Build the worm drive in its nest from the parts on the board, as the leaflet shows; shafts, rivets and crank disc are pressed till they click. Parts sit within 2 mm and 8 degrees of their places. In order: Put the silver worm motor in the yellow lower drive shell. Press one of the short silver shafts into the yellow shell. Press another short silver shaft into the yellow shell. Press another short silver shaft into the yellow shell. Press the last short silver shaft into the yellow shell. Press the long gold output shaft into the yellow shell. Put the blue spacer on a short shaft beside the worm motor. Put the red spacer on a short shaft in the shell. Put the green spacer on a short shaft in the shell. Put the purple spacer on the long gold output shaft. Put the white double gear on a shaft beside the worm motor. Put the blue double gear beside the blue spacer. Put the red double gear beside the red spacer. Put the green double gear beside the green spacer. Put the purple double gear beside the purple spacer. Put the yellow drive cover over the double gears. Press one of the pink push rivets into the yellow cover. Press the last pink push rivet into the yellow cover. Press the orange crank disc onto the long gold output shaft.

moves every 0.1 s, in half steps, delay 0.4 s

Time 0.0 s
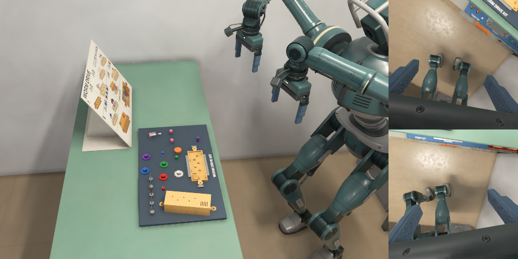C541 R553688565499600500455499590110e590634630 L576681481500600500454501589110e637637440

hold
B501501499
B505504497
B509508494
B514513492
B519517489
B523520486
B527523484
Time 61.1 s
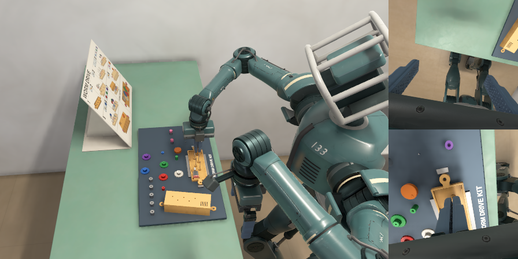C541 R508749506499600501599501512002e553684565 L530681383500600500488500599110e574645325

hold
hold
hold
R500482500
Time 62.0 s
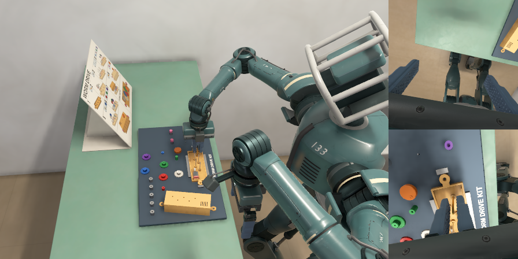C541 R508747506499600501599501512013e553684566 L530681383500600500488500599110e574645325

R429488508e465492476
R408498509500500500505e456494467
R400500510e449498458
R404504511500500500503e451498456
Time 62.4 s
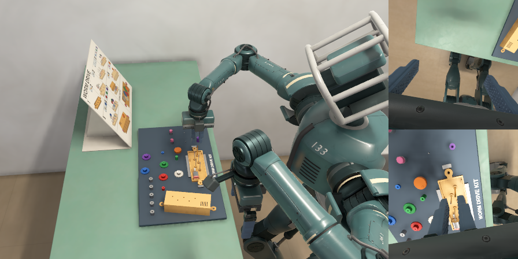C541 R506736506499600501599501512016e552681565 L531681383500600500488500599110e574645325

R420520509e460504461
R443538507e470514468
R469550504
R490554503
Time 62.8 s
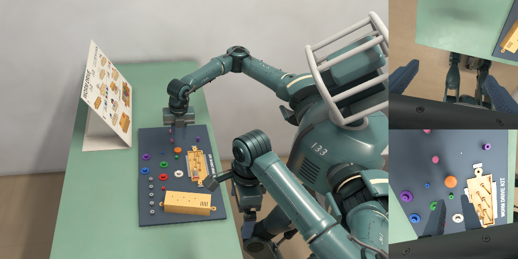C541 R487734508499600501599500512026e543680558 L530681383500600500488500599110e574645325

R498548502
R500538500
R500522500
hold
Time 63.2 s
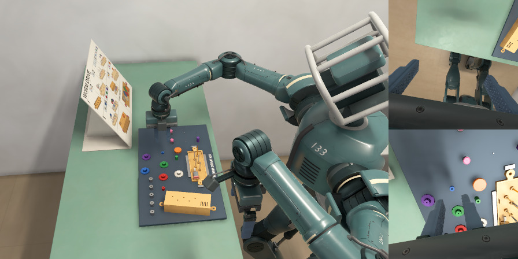C541 R474741510500600501599500512029e537682551 L530681383500600500488500599110e574645325

hold
R500516498500500500493
R500530498500500500492
R500534500
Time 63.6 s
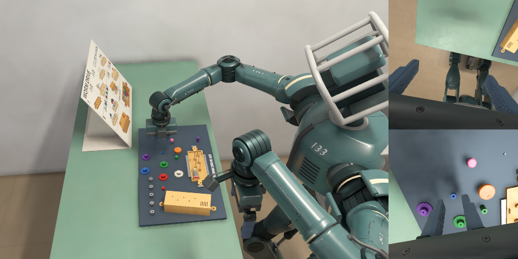C541 R474749510499600501599501512029e536686551 L530681383500600500488500599110e574645325

R500526500
R500516500
hold
hold
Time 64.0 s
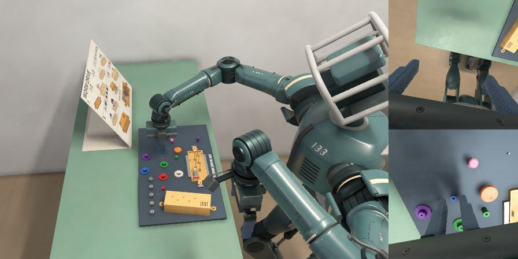C541 R474753510499600501599501512021e536687551 L530681383500600500488500599110e574645325

R500500500500500500479
hold
hold
hold
hold
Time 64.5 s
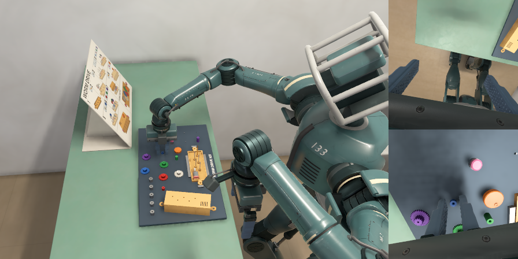C541 R474756510499600501599501512021e536688550 L530681383500600500488500599110e574645325

hold
hold
hold
R498484500
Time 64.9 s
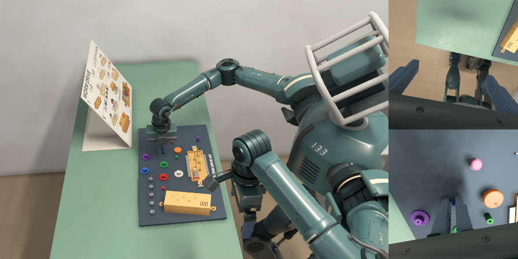C541 R474756510499600501599501512010e536688550 L530681383500600500488500599110e574645325

R500466500
R511444495
R524430487
R545436473
R565454461
R578476455
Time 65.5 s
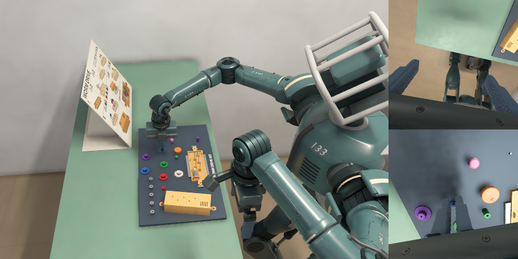C541 R474751510499600501599501512010e536687551 L530681383500600500488500599110e574645325

R584492454
R582500455
R576502457
R558504467e502496502
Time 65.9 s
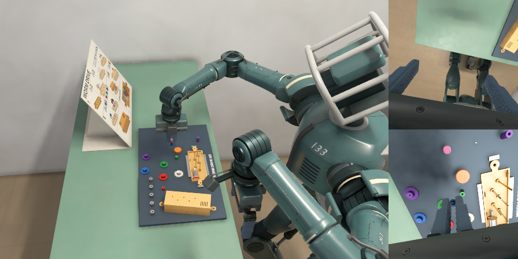C541 R488739501499600501599501512010e540682555 L530681383500600500488500599110e574645325

R539508478
R520516488
R507524495
hold
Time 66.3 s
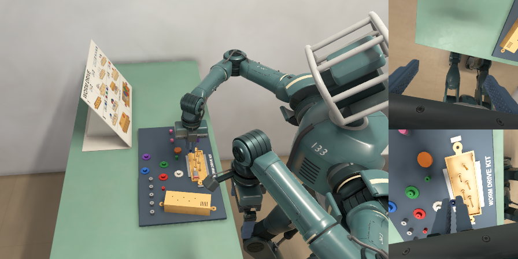C541 R502739493499600501599501512010e542683557 L530681383500600500488500599110e574645325

R500506500
hold
hold
R500506502
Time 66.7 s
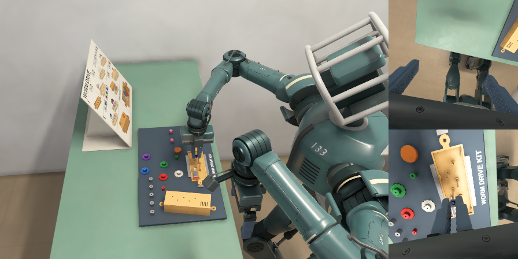C541 R506742491499600501599501512010e542683557 L530681383500600500488500599110e574645326

R500512502
R500514500
R500512500
hold
R500502500
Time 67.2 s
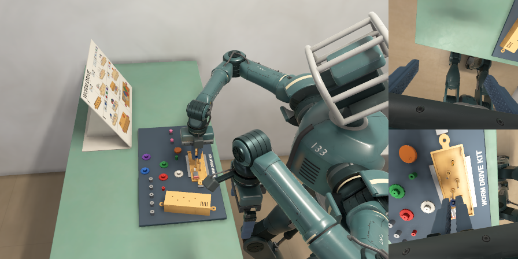C541 R506743491499600500599501512010e542684557 L530681383500600500488500599110e574645326

hold
hold
R500512500
R500526500
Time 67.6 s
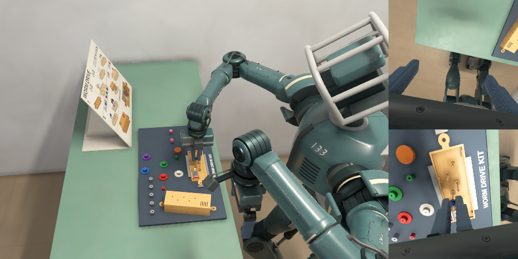C541 R506745491499600500599501512010e542685557 L530681383500600500488500599110e574645326

R500532500
R500532500
R500526500
R500518500
R500508500
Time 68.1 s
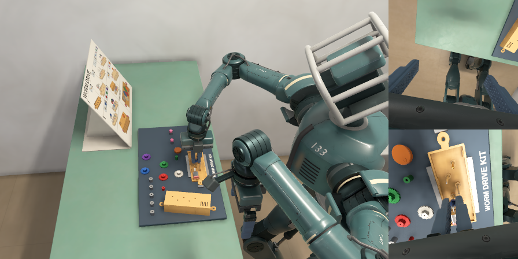C541 R506749491499600501599501512010e542686557 L530681383500600500488500599110e574645326

hold
hold
R500500500500500500510
R500500500500500500507
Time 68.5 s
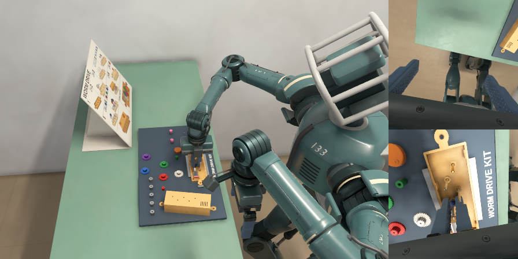C541 R506754491499600501599501512010e542688556 L530681383500600500488500599110e574645326

hold
hold
hold
hold
R500482500
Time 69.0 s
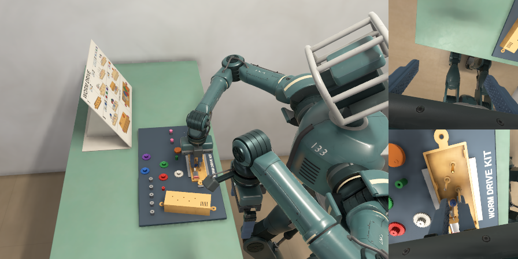C541 R506754491499600501599501512017e542688556 L530681383500600500488500599110e574645326

R498462500
R500442500
R498436498
R486446486
R469466470502500500505
R451486454e454488450
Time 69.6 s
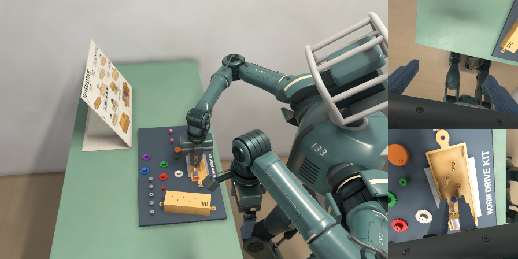C541 R506750491499600500599501512017e542687557 L530681383500600500488500599110e574645326

R437496440500500500504
R427500433
R424502429500500500503
R429504433
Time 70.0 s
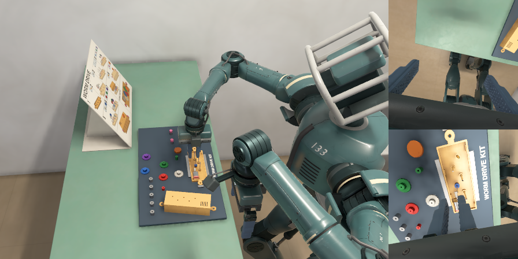C541 R501738487499600501599501512022e536682551 L530681383500600500488500599110e574645326

R438510442
R456530461
R475550477
R489552491
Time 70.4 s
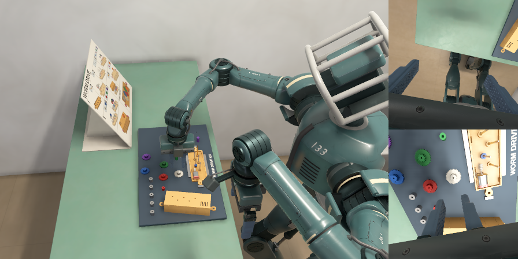C541 R487738474500600501599500512028e527682537 L530681383500600500488501599110e574645325

R496538498
R500520500
R500508500
hold
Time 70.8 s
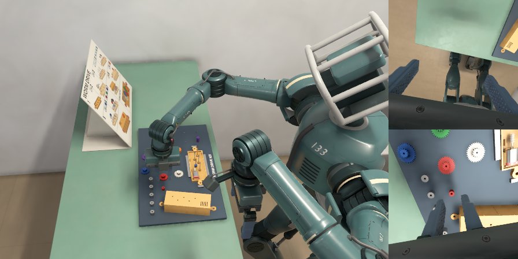C541 R477746464500600502599500512028e522686524 L530681383500600500488501599110e574645325

hold
R500512500500500500495
R500524500500500500493
R500528500
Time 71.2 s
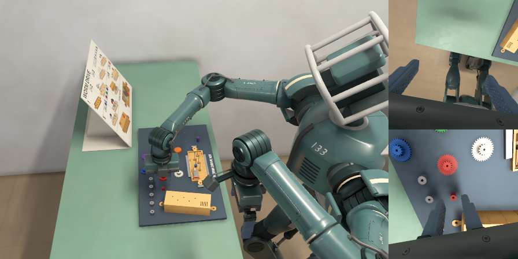C541 R477750464499600501599501512028e522688524 L530681383500600500488500599110e574645325

R500524502
R500514500
hold
R500500500
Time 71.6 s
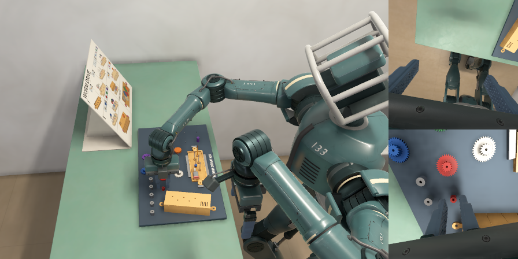C541 R477752464499600501599501512021e522689524 L530681383500600500488500599110e574645325

R500500500500500500479
hold
hold
hold
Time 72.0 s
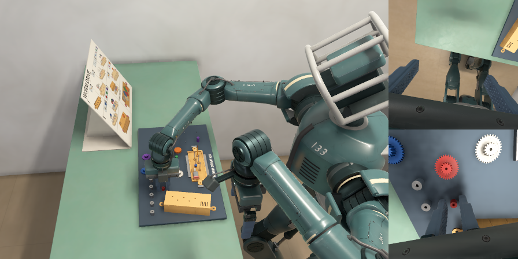C541 R477756464499600502599501512021e522691524 L530681383500600500488500599110e574645325

hold
hold
R500482500
R504460502
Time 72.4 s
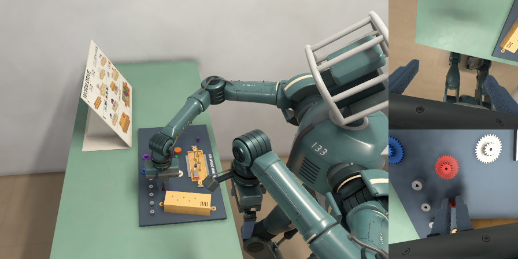C541 R477756464499600502599501512010e522691524 L530681383500600500488500599110e574645325

R512436514
R525424527
R547438548
R565462566
R574482575
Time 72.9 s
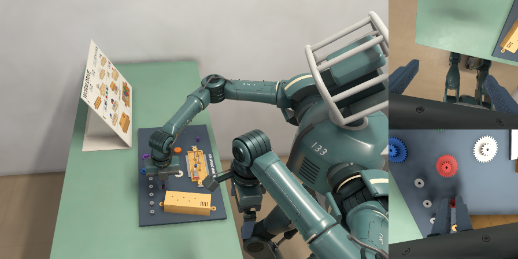C541 R477752464499600501599501512010e522689524 L530681383500600500488500599110e574645325

R577496578
R576502575
R572502571e566490576
R558502557
